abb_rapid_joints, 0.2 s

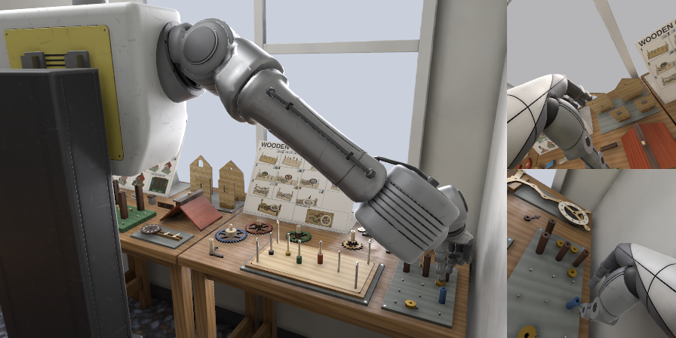R joints -27 56 1 99 29 -39 43, 373 -678 88, 0 0 -100, 88 -47 0, 17, tips 15 27 134, 16 73 135, 7 47 81, -11 43 71. L joints 79 66 -88 122 47 -65 87, 649 201 370, 0 0 -100, -100 0 0, 104, tips 9 10 133, 25 -112 135, 6 -113 135, -11 -113 131. Torso joints 912. Base. Camera -565 -525 607, 90 32 -29, 33 -94 -2
T_ROB_R: MoveAbsJ [-26.5,55.7,0.8,98.7,28.9,-39.3,42.8], vmax, fine, tool0;
T_ROB_R: g_MoveTo 16.5;
T_ROB_R: Set_thumb [14.7,27.3,134.4];
T_ROB_R: Set_index [16.3,73.1,135.5];
T_ROB_R: Set_middle [6.5,47.0,80.6];
T_ROB_R: Set_ring [-10.7,43.4,70.8];
T_ROB_L: MoveAbsJ [79.4,66.2,-88.2,122.4,46.6,-65.4,87.4], vmax, fine, tool0;
T_ROB_L: g_MoveTo 103.7;
T_ROB_L: Set_thumb [8.8,9.9,133.1];
T_ROB_L: Set_index [24.9,-112.5,134.8];
T_ROB_L: Set_middle [6.5,-112.5,135.3];
T_ROB_L: Set_ring [-11.4,-113.2,131.3];
Set_torso [911.7];
Set_base [0.0,0.0,0.0];

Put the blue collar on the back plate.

T_ROB_R: MoveAbsJ [-26.1,55.2,0.4,98.0,28.7,-38.9,42.6], vmax, fine, tool0;
T_ROB_R: g_MoveTo 16.2;
T_ROB_R: Set_thumb [14.6,28.4,134.4];
T_ROB_R: Set_index [16.0,72.8,135.4];
T_ROB_R: Set_middle [6.3,47.6,81.1];
T_ROB_R: Set_ring [-10.7,43.4,70.3];
Set_base [0.0,0.2,0.0];
